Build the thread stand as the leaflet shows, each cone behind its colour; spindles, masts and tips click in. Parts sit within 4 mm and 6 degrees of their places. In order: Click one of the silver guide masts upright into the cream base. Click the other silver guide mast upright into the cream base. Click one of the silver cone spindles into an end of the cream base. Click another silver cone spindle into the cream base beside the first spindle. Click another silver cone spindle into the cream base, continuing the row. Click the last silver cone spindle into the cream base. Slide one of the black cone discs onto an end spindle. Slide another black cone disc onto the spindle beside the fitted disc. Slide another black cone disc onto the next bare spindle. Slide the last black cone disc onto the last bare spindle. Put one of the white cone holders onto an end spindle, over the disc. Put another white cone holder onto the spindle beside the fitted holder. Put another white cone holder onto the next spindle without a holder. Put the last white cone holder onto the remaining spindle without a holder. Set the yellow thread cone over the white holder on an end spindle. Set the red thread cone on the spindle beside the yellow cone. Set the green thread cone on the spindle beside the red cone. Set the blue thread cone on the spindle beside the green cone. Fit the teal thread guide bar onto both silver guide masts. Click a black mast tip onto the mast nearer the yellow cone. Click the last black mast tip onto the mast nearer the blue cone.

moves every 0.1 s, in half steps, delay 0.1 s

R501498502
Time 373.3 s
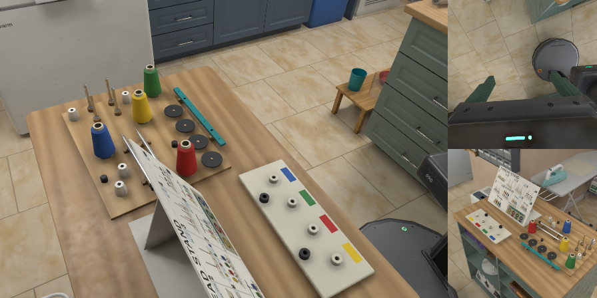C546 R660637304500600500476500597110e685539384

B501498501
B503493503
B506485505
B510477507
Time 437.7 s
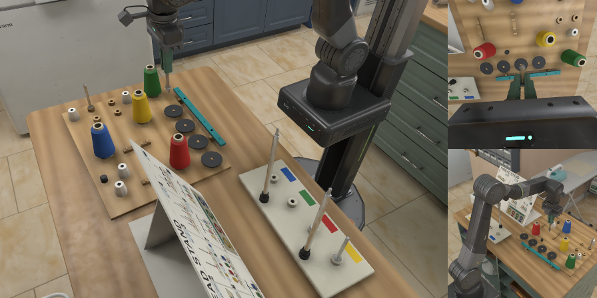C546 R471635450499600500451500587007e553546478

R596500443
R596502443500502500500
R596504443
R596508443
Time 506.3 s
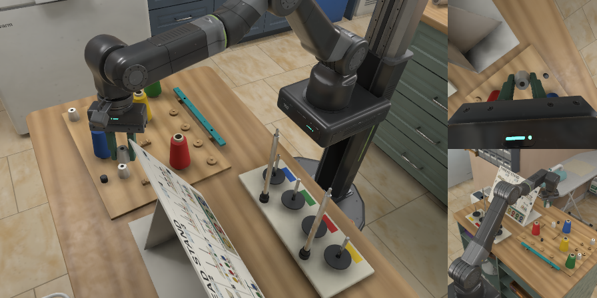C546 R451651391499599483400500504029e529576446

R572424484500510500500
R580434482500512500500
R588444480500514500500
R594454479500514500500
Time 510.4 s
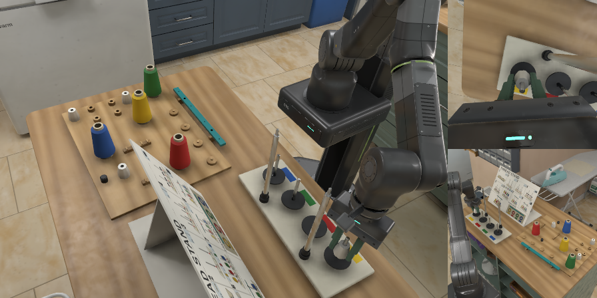C546 R568676348489599487427501569029e593563428

R501510502
hold
R501500502
hold
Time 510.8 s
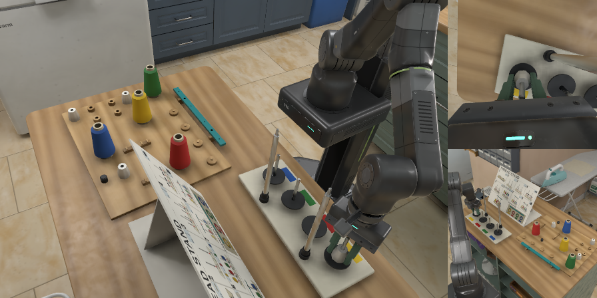C546 R568680348489599487427501569029e592565426

hold
hold
R501498502500500500515
R501496502
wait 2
R501496502
R501494502
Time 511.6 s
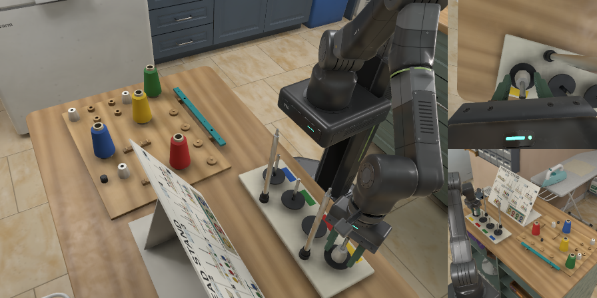C546 R568679348489599487427500569044e593565426

R501482504
R504464505
R508436512
R510414520
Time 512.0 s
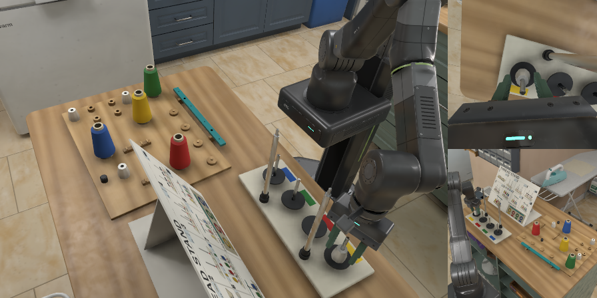C546 R568675348489599487427501569044e593563428

R501402527500502500500
R486400533
R463408541500504500500
R444418546500506500500
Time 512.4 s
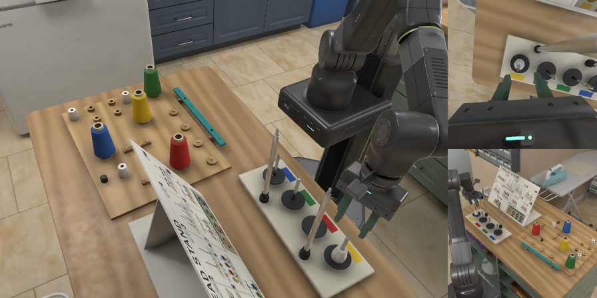C546 R568655353489599487428501569044e593553440

R428434549500506500500
R418450547500506500500
R409464547500506500500
R403474549500506500500
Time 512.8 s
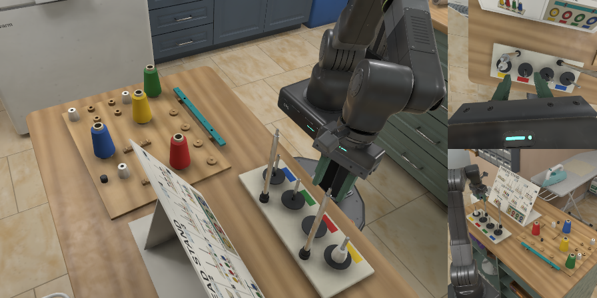C546 R553640363488599487431501572044e588547452

R401482548502506499500
R400490546502506501500
R398498544501506502500
R398502544500506500500
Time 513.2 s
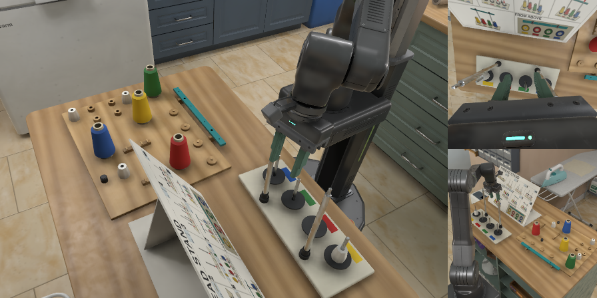C546 R532636374488599489434501575044e580546456

R398506544500506500500
R399508542501506502500
R399512542501506502500
R399516542500506500500
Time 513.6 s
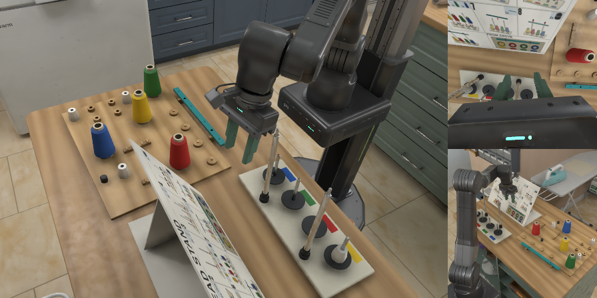C546 R509638383488599489438501578044e571547456

R401520539498506501500
R401522539499506502500
R401524539501506502500
R403526539501506502500
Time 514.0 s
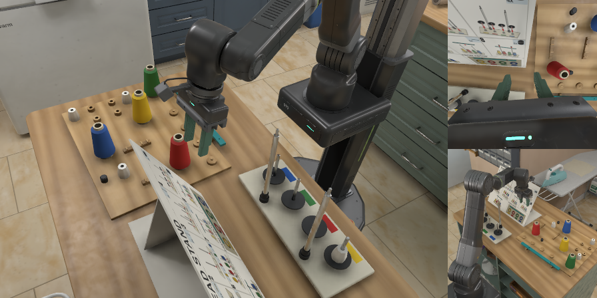C546 R487643391487599489441501581044e559552455

R402530537501506502500
R404532536500506500500
R406538536500506500500
R406542536
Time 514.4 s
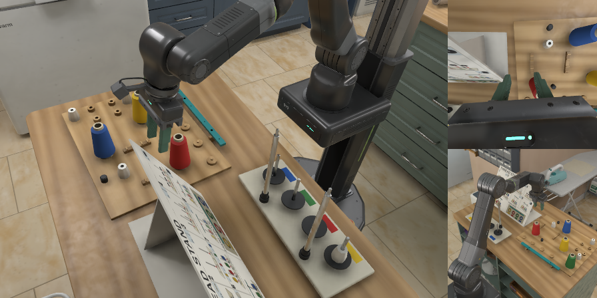C546 R465649399487599490445501584044e545560453

R411546532501504502500
R419550528501506502500
R446546521
R472536512498502501500
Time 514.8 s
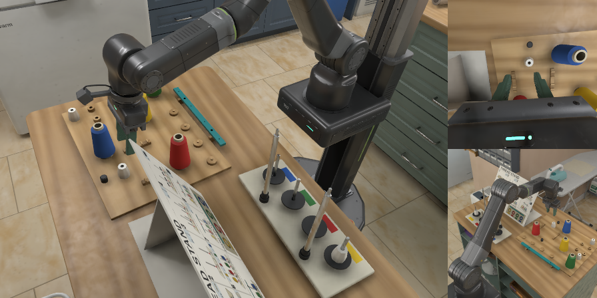C546 R445660406486599491448501585044e531571451

R491518505
R499504502
hold
hold
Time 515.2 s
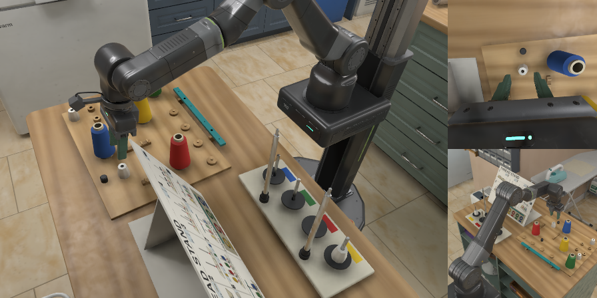C546 R441665408486599490449501586044e527574451

R502518499501500502500
R502542499
R502570499
R502584501501498502500
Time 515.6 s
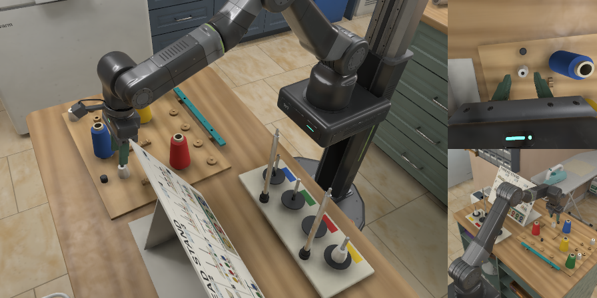C546 R441672408485598491449501586044e527576450

R502574501
R502550501
R502524501
R502506501
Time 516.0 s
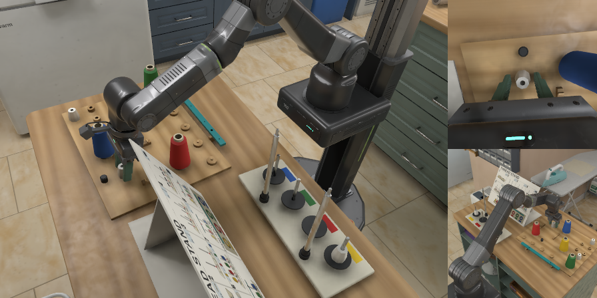C546 R441686408485598491448500586044e523582447

hold
hold
R502498501500500500480
hold
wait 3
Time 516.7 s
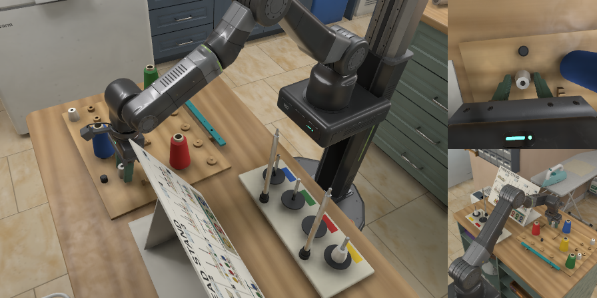C546 R441686408485598491448500586034e523582447

hold
R501496502
R502480501
R510460497
R530436490500502500500
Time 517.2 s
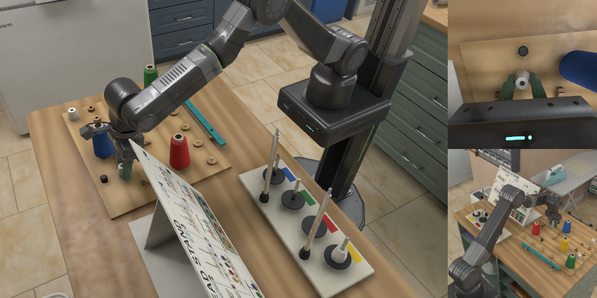C546 R441685408485598491448500586030e523581447

R554422483
R569418479
R578426475
R584434473500502500500
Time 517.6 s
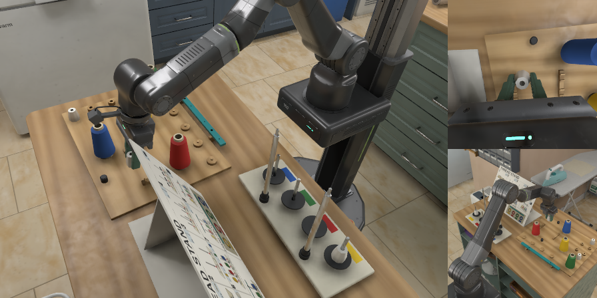C546 R451670404484598491449500586030e533570449

R588438472
R590442472
R592446471499502498500
R594450470
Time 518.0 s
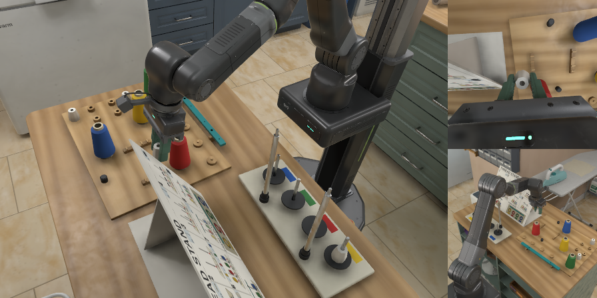C546 R470656398484598491450500586030e548559451

R595452470
R595454470500502500500
R597458469
R599464469499502498500
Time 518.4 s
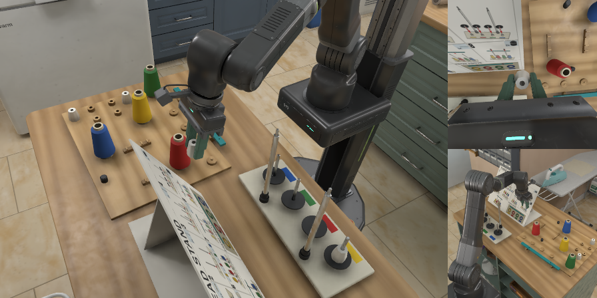C546 R491645390484598491451500587030e562551454

R599466469
R599470469500502500500
R601474468500502500500
R603480468
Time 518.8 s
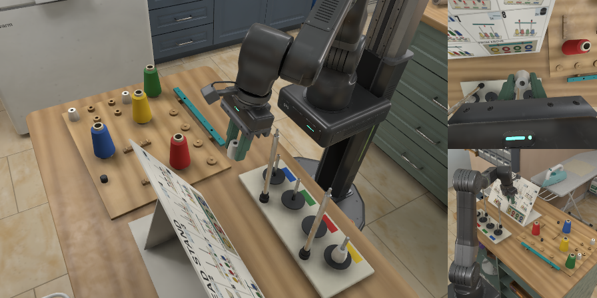C546 R513638383484598492452500588030e574547457

R603486468499502498500
R603496468
R603508466
R597526469498502501500
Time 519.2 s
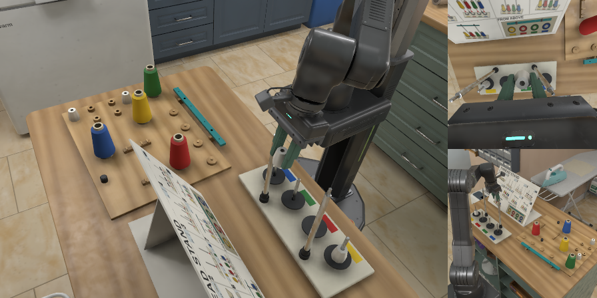C546 R536636375484598492454500589030e583545457

R590544472
R571566479
R550582486499500498500
R525570493
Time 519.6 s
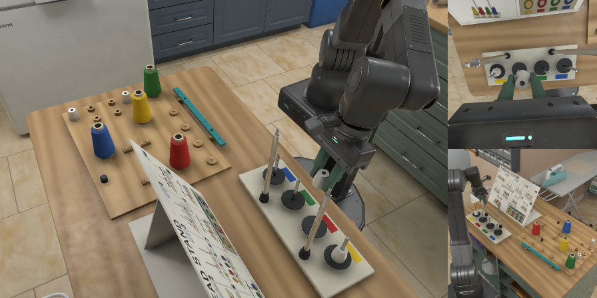C546 R555645368484598492455500589030e589547452

R510548497
R501524502
hold
hold
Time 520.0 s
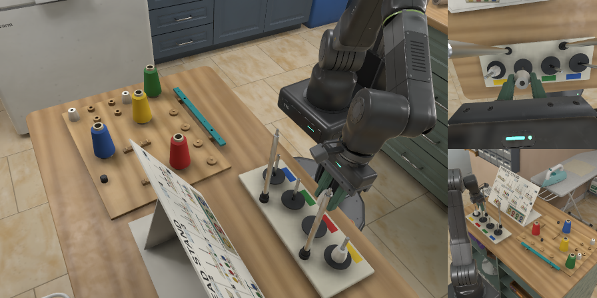C546 R559657367484598492455500589030e590550447

hold
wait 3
R499498504
hold
hold
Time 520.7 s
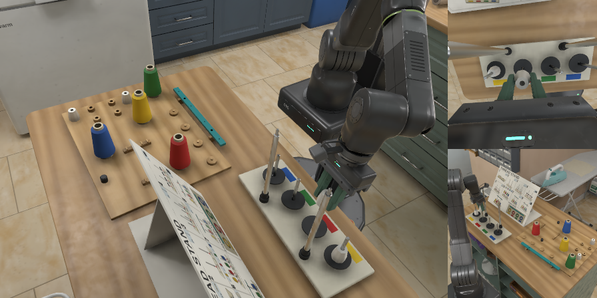C546 R558657367484598492455500589030e590550447

hold
R501508502
R500518500
R500520500
R501520502
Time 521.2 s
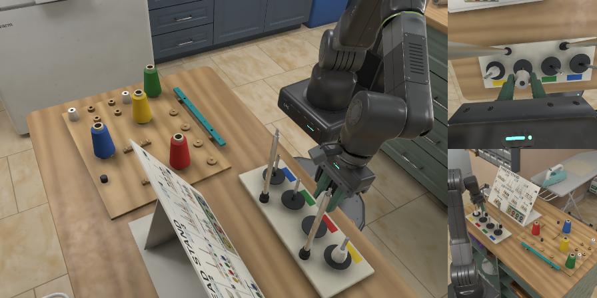C546 R558659367484598492455500589030e590550446

R501530504
R501548504
R500554500
R501554502
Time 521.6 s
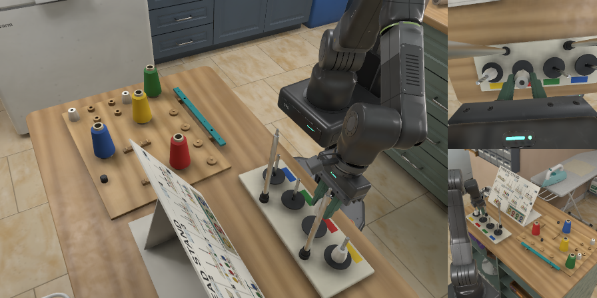C546 R558666367484598492455500589029e590553442

R501548502
R499540502
R501526502
R501516502
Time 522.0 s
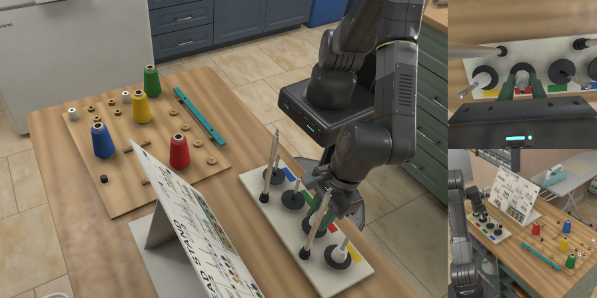C546 R558677367484598492455500589029e589557436

hold
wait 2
R501498502500500500515
hold
hold
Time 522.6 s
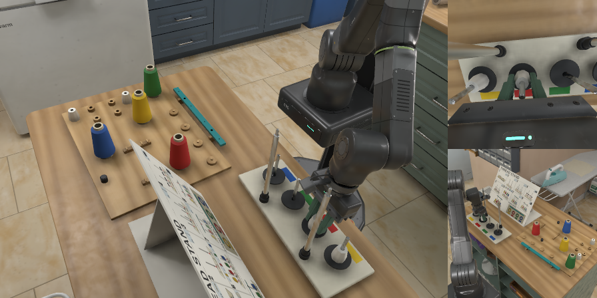C546 R558679367484598492455500589029e589558435

hold
hold
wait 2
R499496502
hold
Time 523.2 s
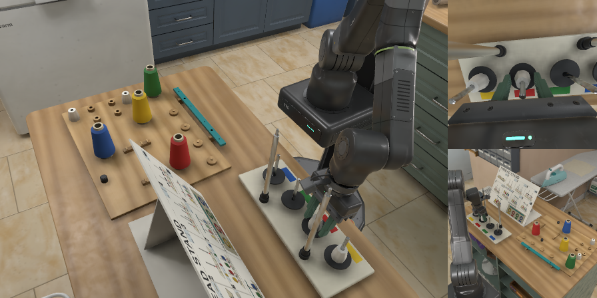C546 R558679367484598492455500589044e589558435

hold
R503492503
R507480504
R525470514
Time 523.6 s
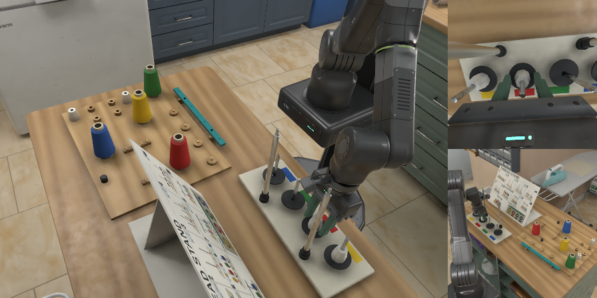C546 R559678367484598492455500589044e589557435

R551466528
R549460551
R520450573
R484446585
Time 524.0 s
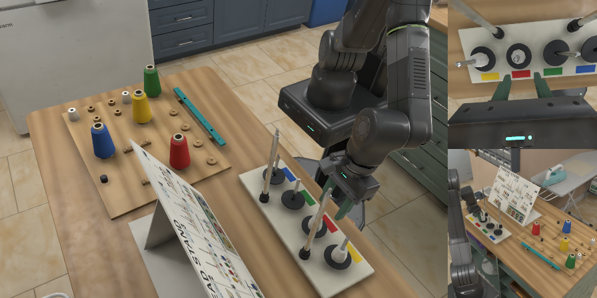C546 R567670375484598492455500589044e593551444

R457450584502498499500
R440458578
R431462573
R426464572500500500500
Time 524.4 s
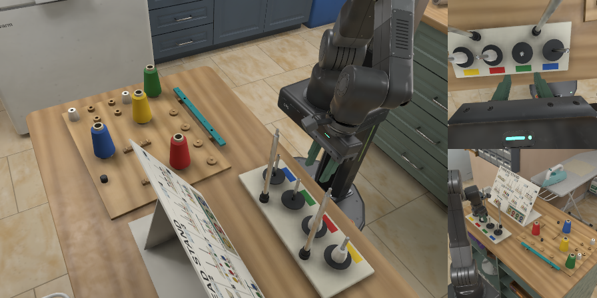C546 R557660393485598492454500589044e591543462

R422468571500498500500
R419470568
R418472566
R416474566
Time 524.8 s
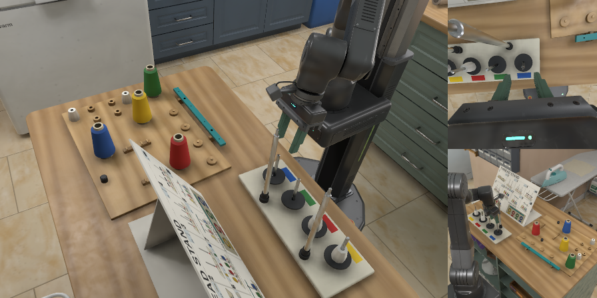C546 R540653408485599491453501588044e587539474

R416474564
R413476563502498499500
R413478561
R411480561
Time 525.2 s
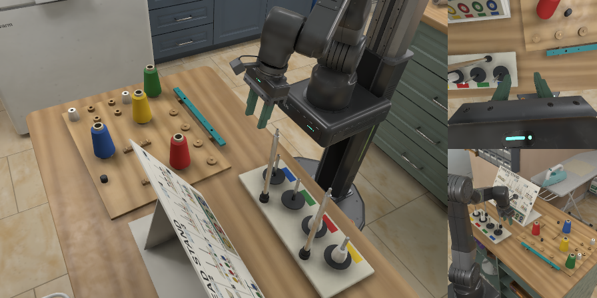C546 R522648422486599492452501588044e584538481

R411482561501500502500
R410484560
R410486560
R410488560501498502500
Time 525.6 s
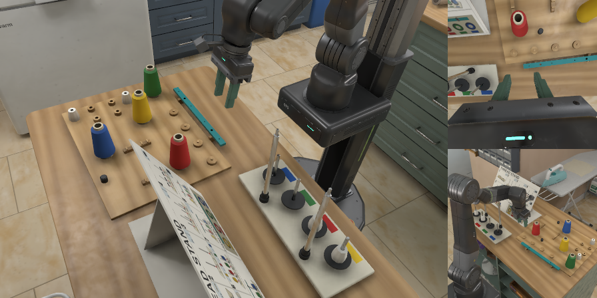C546 R502644436486599491452501588044e578538483

R410488560
R410490558
R410492558502500499500
R410496560
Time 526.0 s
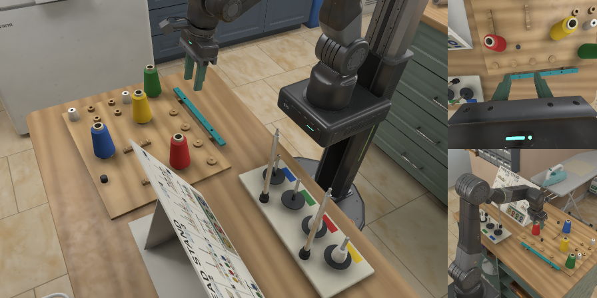C546 R482642449485599491451501587044e569540483

R410498558501498502500
R410502558
R410504558
R412510557
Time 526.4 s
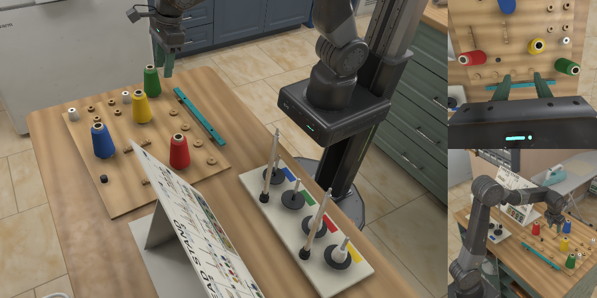C546 R462642462486599491450500587044e555545483

R414516557500500500500
R415522554
R415530554
R423544552501498502500
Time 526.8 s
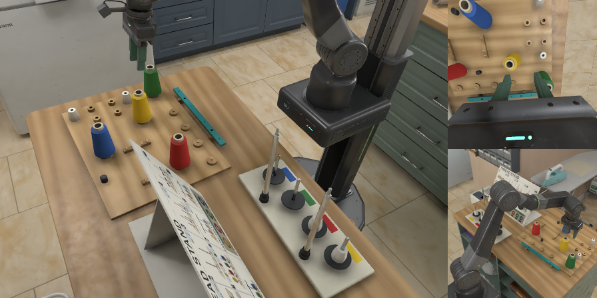C546 R442646474486599491450501586044e539552484

R432560547
R450576536
R473590524
R493582512
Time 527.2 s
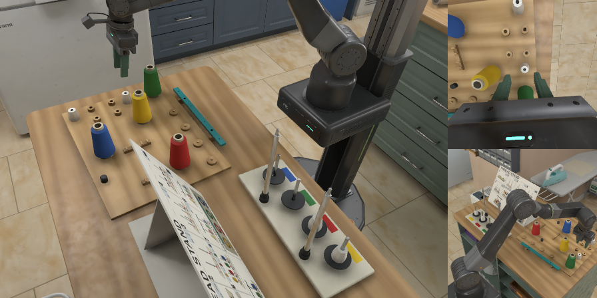C546 R428661484486599491449501586044e523564487

R505558503
R510532497
R508512498
hold
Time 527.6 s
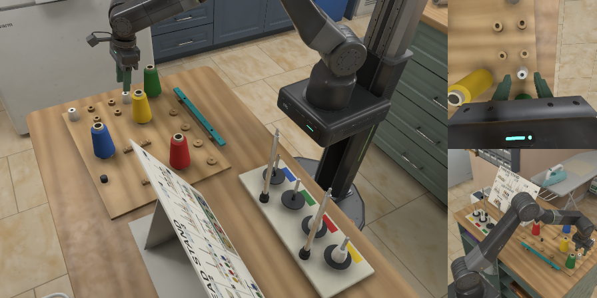C546 R429673484486599491449500586044e518569487

hold
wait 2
R505496496
hold
hold
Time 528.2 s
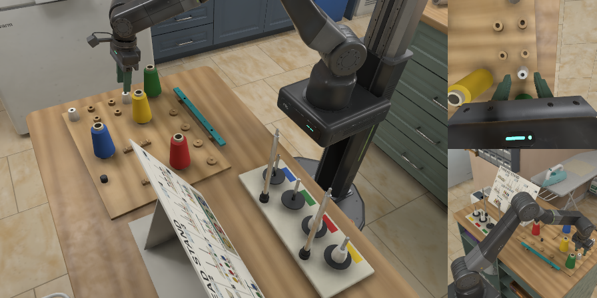C546 R429673484486599491449500586044e518568487

hold
R502512501500498500500
R502526501
R502544499
R502554499
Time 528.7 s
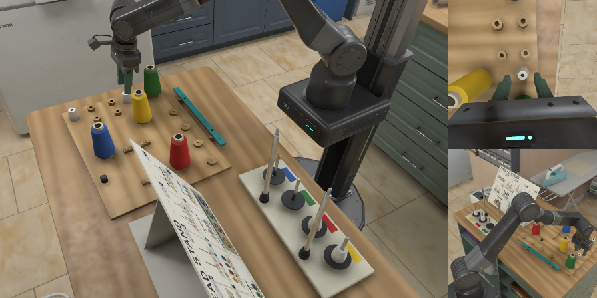C546 R429676484486599491448500586044e517570487

R502548499
R502532501
R502514499
R504504499
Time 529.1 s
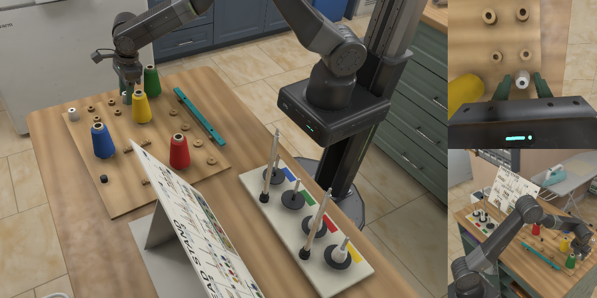C546 R429686484486599491448500586044e513574486

hold
hold
R502496499500500500480
hold
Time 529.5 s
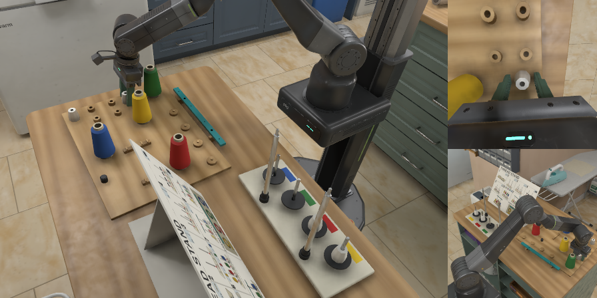C546 R429687484486599491448500586044e513574486

hold
hold
hold
hold
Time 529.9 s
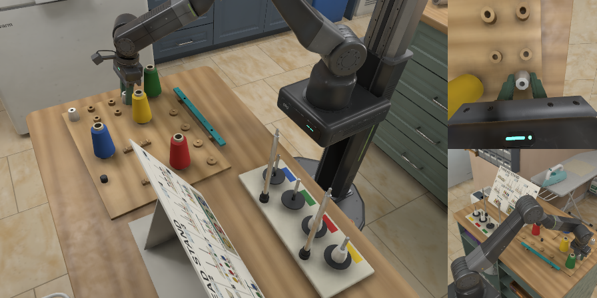C546 R429687484486599491448501586030e513574486

R502496499
R504480499
R506456498
R512426492
R519406487
